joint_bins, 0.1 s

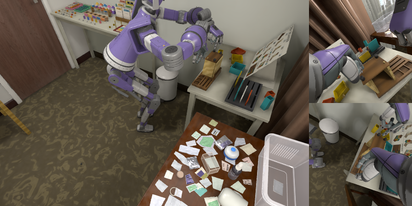R joints 137 72 -94 129 97 -83 11, 381 -235 931, -29 -30 -91, 63 66 -42, 18, tips 15 30 124, 24 63 125, 6 63 126, -10 40 66. L joints 100 22 -61 104 57 -64 25, 539 -98 940, 9 -25 -96, -62 74 -25, 0, tips 21 -44 80, 18 -48 125, 6 -44 74, -10 -41 66. Torso joints 332. Base. Camera 108 -1185 1590, 0 68 -74, 100 -4 -3

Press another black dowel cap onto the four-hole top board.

128 128 128 128 128 128 128 48 128 128 128 128 128 128 128 128 128 128 128 128 127 123 126 125 124 129 129 0 128 128 128 128 128 128 128 128 128 128 128 128 128 128 128 128
